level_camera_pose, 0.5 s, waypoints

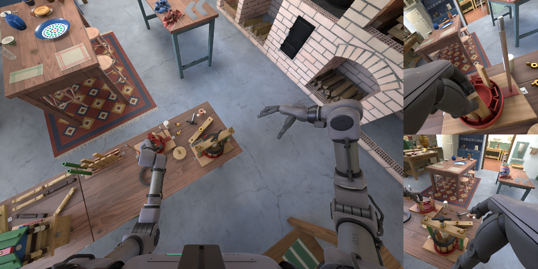R 292 523 245, -42 87 -25, -51 0 86, 96, tips 15 -12 123, 26 105 124, 5 106 125, -16 106 122, -40 102 103. L -304 840 246, 13 98 15, 68 2 -74, 6, tips 15 -37 124, 22 -59 125, 5 -57 125, -12 -43 56, -28 -40 51. Base. Head 0 69. Camera 981, 0 93 36, 100 0 0
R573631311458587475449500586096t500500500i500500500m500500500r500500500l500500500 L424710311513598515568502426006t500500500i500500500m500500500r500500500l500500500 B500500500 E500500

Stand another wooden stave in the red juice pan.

L424712311513598515568502426000t501487496i499507497m500507497l500501501
